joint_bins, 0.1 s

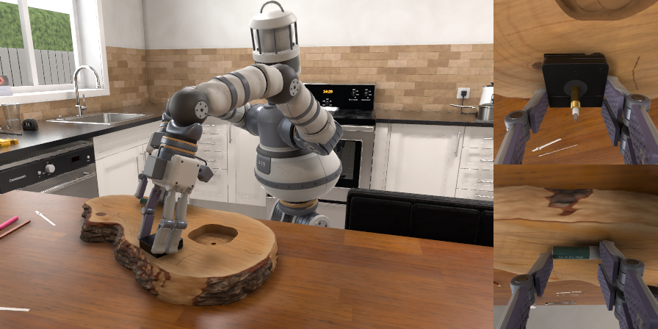R joints 124 -21 71 46 -73 -51 27, 516 230 66, 46 41 -79, -66 75 0, 48. L joints 142 22 -9 50 -6 -56 -4, 567 461 63, 34 11 -93, -30 95 0, 55. Torso joints 426. Camera 701 1054 344, -45 -86 -25, -88 47 0

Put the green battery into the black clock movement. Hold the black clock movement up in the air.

130 129 130 128 130 126 124 81 133 128 127 133 127 128 128 97 128
